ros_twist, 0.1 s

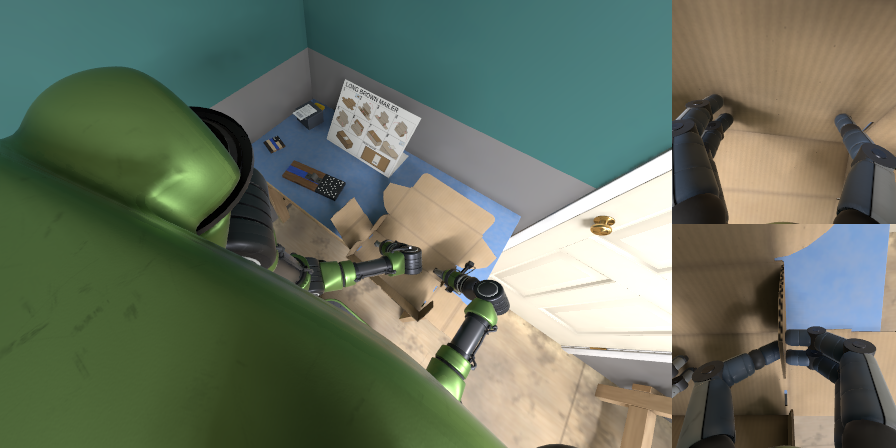R 487 -171 905, 27 0 -96, -1 -100 0, 0, tips 0 -7 129, 12 8 131, -12 7 130. L 451 57 868, 27 -2 -96, 2 100 -1, 118, tips 0 67 145, 12 -71 144, -12 -65 147. Base. Camera 77 38 1779, 34 28 -90, 64 -77 0

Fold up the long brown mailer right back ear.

right_twist: {linear: {x: -0.028, y: -0.003, z: -0.022}, angular: {x: 0.01, y: -0.47, z: 0.07}}
right_gripper: {position: 0.000}
right_thumb: {thumb_x: 0.000, thumb_y: 0.000, thumb_z: 0.000}
right_index: {index_x: 0.000, index_y: 0.000, index_z: 0.000}
right_middle: {middle_x: 0.000, middle_y: 0.000, middle_z: 0.000}
left_twist: {linear: {x: 0.000, y: 0.000, z: 0.000}, angular: {x: 0.00, y: 0.00, z: 0.00}}
left_gripper: {position: 0.115}
left_thumb: {thumb_x: 0.000, thumb_y: 0.000, thumb_z: 0.000}
left_index: {index_x: 0.000, index_y: 0.000, index_z: 0.000}
left_middle: {middle_x: 0.000, middle_y: 0.000, middle_z: 0.000}
cmd_vel: {linear: {x: 0.000, y: 0.000}, angular: {z: 0.00}}
